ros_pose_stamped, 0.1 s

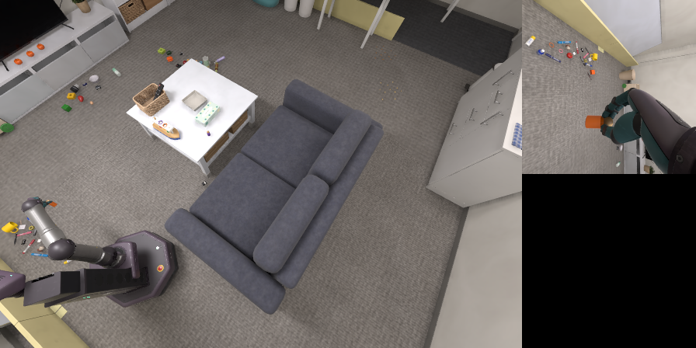R 479 259 705, 50 -16 -85, 14 98 -10, 13, tips 14 33 124, 23 59 125, 7 64 125, -10 43 55, -22 42 51. Base. Camera -303 -860 2080, 37 -15 -92, -32 -95 3
pose: {position: {x: 0.4786, y: 0.2593, z: 0.7047}, orientation: {x: 0.055, y: 0.960, z: -0.068, w: 0.266}}
gripper: {position: 0.0130}
thumb: {thumb_x: 0.0141, thumb_y: 0.0334, thumb_z: 0.1244}
index: {index_x: 0.0227, index_y: 0.0589, index_z: 0.1247}
middle: {middle_x: 0.0069, middle_y: 0.0640, middle_z: 0.1251}
ring: {ring_x: -0.0100, ring_y: 0.0433, ring_z: 0.0555}
little: {little_x: -0.0218, little_y: 0.0416, little_z: 0.0509}
base: {forward: 0.0000, left: 0.0000, turn_left: 0.000}

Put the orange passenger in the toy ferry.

pose: {position: {x: 0.4782, y: 0.2596, z: 0.7048}, orientation: {x: 0.055, y: 0.960, z: -0.068, w: 0.267}}
gripper: {position: 0.0000}
thumb: {thumb_x: 0.0139, thumb_y: 0.0427, thumb_z: 0.1216}
index: {index_x: 0.0227, index_y: 0.0578, index_z: 0.1244}
middle: {middle_x: 0.0066, middle_y: 0.0569, middle_z: 0.1222}
ring: {ring_x: -0.0102, ring_y: 0.0436, ring_z: 0.0553}
little: {little_x: -0.0214, little_y: 0.0416, little_z: 0.0509}
base: {forward: 0.0226, left: 0.0103, turn_left: -0.004}
